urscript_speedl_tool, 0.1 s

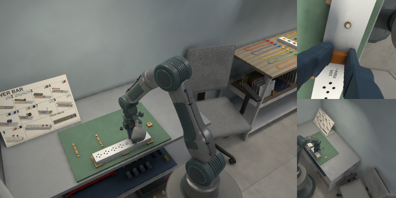R -64 997 843, 10 98 -17, 50 -20 -84, 22. Base. Camera 1862, 1 64 77, 100 -1 0

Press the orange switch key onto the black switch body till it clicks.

speedl(in_tool([0.002, -0.003, 0.035, 0.00, 0.00, 0.00]), a=5)
rq_move(219)
set_base([0.000, 0.000, 0.00])
